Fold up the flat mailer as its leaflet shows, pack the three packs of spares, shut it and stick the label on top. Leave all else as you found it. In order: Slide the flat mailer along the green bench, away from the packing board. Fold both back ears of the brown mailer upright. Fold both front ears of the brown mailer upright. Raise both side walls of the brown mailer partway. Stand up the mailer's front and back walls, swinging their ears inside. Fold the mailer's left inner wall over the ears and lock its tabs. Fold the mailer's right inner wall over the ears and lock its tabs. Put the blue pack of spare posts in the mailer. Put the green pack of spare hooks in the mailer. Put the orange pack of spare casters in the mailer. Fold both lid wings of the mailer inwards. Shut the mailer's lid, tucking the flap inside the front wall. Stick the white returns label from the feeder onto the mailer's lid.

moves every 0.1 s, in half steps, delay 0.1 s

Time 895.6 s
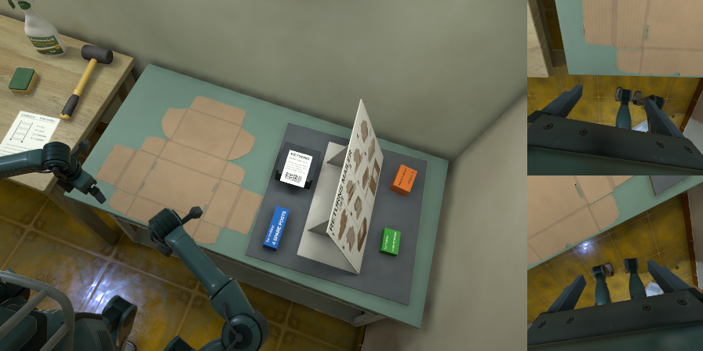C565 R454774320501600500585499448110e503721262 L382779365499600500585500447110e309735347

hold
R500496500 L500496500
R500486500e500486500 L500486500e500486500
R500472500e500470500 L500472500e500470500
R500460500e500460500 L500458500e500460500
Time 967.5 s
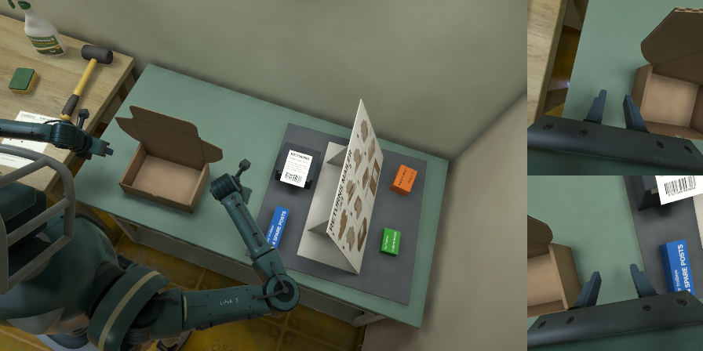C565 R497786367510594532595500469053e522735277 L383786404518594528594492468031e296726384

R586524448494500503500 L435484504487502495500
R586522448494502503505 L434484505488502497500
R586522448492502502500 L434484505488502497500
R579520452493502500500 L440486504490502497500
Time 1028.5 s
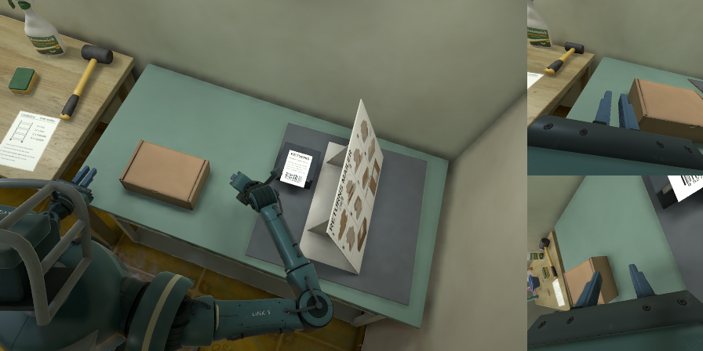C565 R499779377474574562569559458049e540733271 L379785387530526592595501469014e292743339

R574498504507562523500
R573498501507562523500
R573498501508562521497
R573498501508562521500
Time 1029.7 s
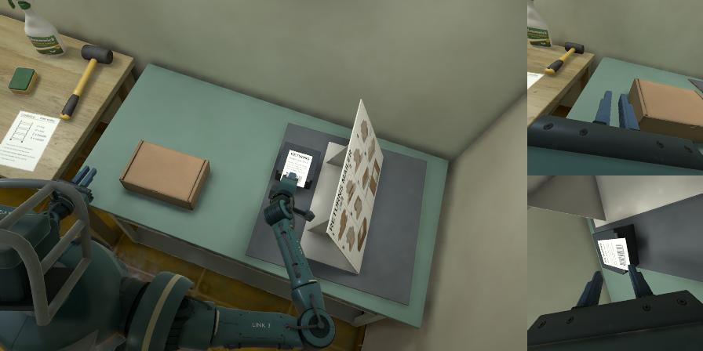C565 R535778378523564573481577439046e540734264 L379785387530526592595501469014e292743339

R508540518499498502505e497514521
R510544522
R511536525
R509530524
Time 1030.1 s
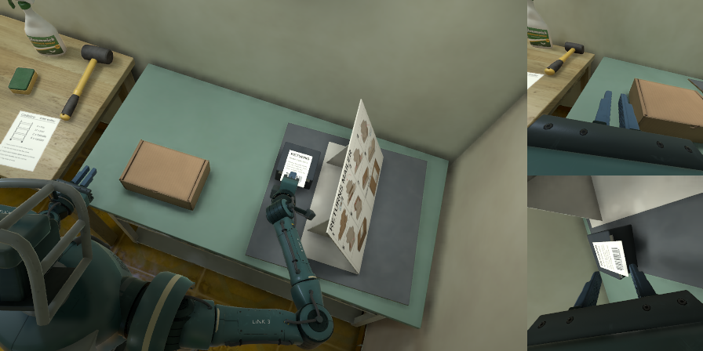C565 R537785382522565573481576438051e539738269 L379785387530526592595501469014e292743339

R509526524
R508522526
R506520525
R504512514
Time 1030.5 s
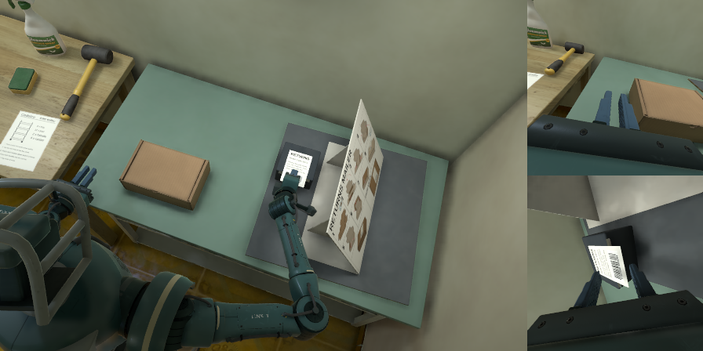C565 R538791387522565573481576438051e537742274 L379785387530526592595501469014e292743339

R502504504
hold
R500500500500500500460
R500500500500500500460
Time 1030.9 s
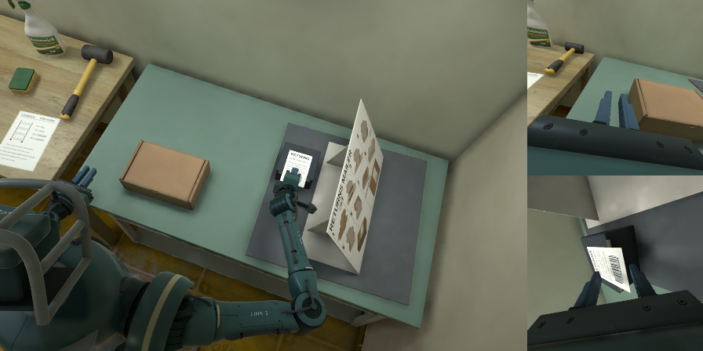C565 R539792388522565573481576438051e537743274 L379785387530526592595501469014e292743339

R500500500500500500460
R500500500500500500462
hold
hold
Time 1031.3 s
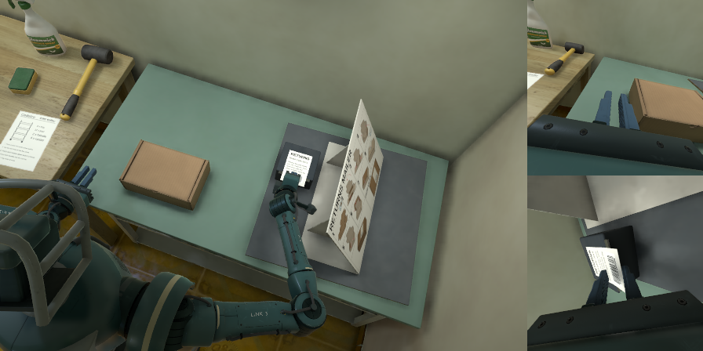C565 R539792387522565573481576438017e537742274 L379784386530526592595501469014e292743339

hold
hold
R500518500
R501500505
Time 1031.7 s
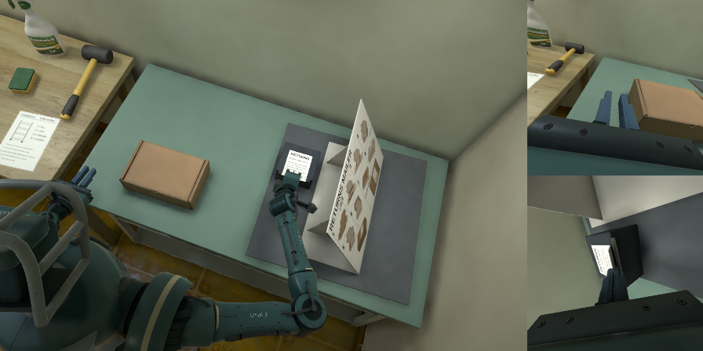C565 R539789388523563574481578440000e537742274 L379784386530526592595501469014e292743339

R502478508
R504452514
R506434517
R505430519
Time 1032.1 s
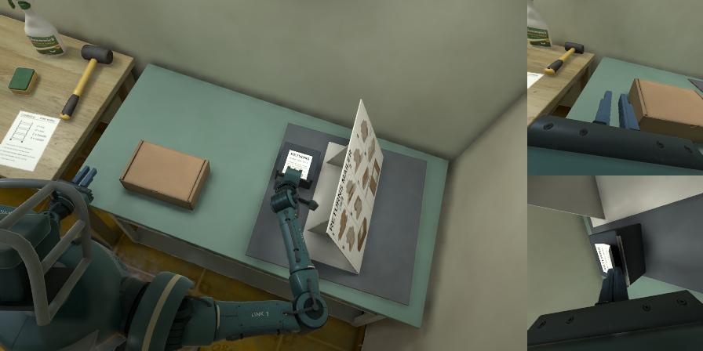C565 R539784389522565573481576438000e538740274 L379785387530526592595501469014e292743339

R505426519
R502452513
hold
hold
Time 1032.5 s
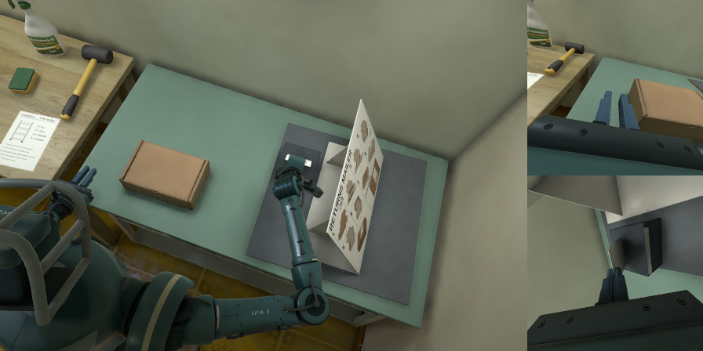C565 R540771393522565573481576438000e538737277 L379785387530526592595501469014e292743339

hold
R500500500
R493498500e502494501
R457492498e500496507
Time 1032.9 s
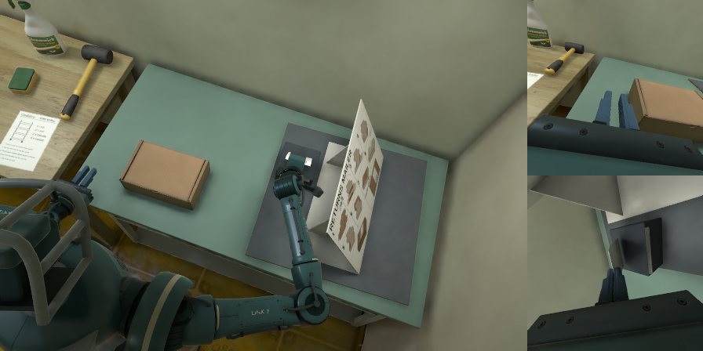C565 R540771393522565573481576438000e538737278 L379785387530526592595501469014e292743339

R418484498
R399480499
R399480499501502498500
R397482498
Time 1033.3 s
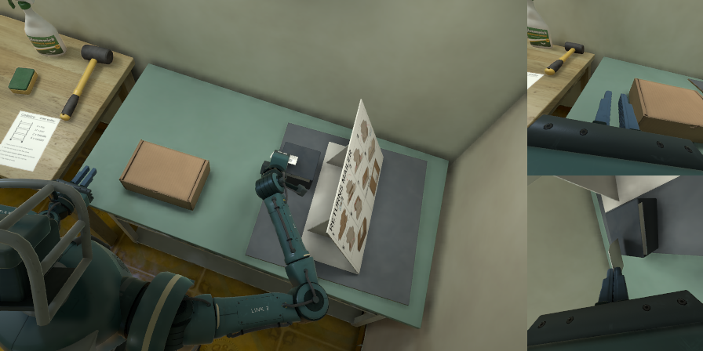C565 R523767392522564573481576438000e537739283 L379785387530526592595501469014e292743339

R397484498e483518545
R399486499e478516554
R399490499e473518558
R397494498e468520562
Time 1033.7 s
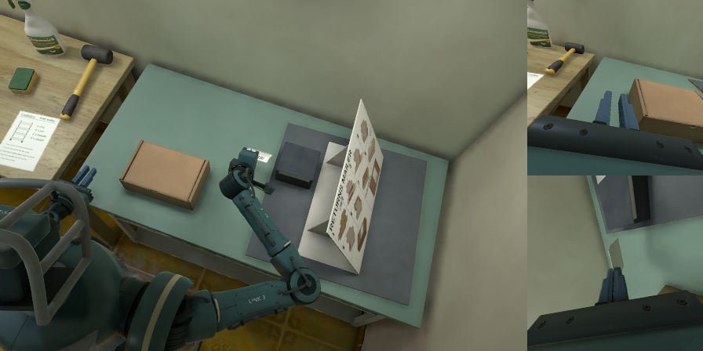C565 R500764392523564573481577439000e532744294 L379785387530526592595501469014e292743339

R398498496
R397502498
R397506498
R399512499
